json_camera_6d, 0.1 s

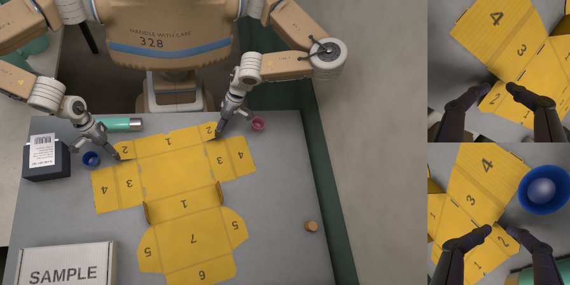R -345 41 924, 24 59 77, -72 -42 55, 22, tips 0 -19 146, 0 19 147. L 22 -43 994, -30 66 69, -39 57 -72, 23, tips 0 20 146, 0 -20 147. Base. Camera 960, 10 -35 -93
{"right": {"position": [-0.345, 0.041, 0.924], "rotation": [-0.649, 0.689, -0.324, -0.722, -0.423, 0.547], "gripper": 0.022, "thumb": [0.000, -0.019, 0.146], "index": [0.000, 0.019, 0.147]}, "left": {"position": [0.022, -0.043, 0.994], "rotation": [0.873, 0.480, -0.086, -0.387, 0.574, -0.721], "gripper": 0.023, "thumb": [0.000, 0.020, 0.146], "index": [0.000, -0.020, 0.147]}, "base": [0.000, 0.000, 0.000]}

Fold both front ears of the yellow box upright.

{"right": {"position": [-0.331, 0.032, 0.915], "rotation": [-0.648, 0.690, -0.322, -0.722, -0.422, 0.548], "gripper": 0.022, "thumb": [0.000, -0.019, 0.146], "index": [0.000, 0.020, 0.147]}, "left": {"position": [0.011, -0.045, 0.981], "rotation": [0.872, 0.482, -0.085, -0.387, 0.574, -0.722], "gripper": 0.022, "thumb": [0.000, 0.020, 0.146], "index": [0.000, -0.020, 0.147]}, "base": [0.000, 0.000, 0.000]}
